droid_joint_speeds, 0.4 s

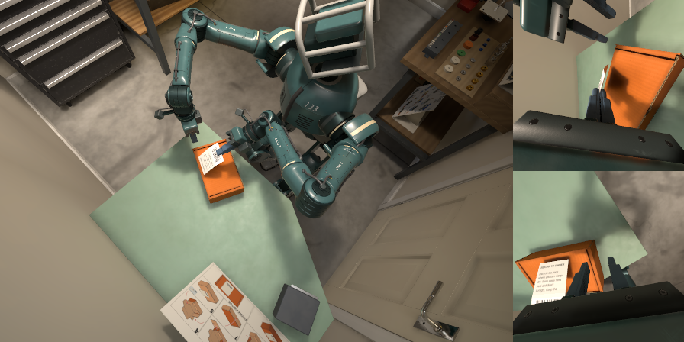R joints 107 37 -98 96 105 -85 70, 480 -138 137, 2 10 -99, -21 -97 -10, 34. L joints 113 19 -103 130 48 -83 16, 433 -11 169, 80 -19 -57, -55 12 -82, 0. Torso joints 285. Base. Camera 579 326 981, -25 -24 -94, -83 55 8

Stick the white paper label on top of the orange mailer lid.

[0.00, -0.01, 0.00, 0.00, 0.00, 0.00, 0.01, 0.69, -0.19, -0.07, -0.19, 0.13, -0.30, -0.13, 0.24, 1.00, 0.000, 0.000, 0.000, 0.000]
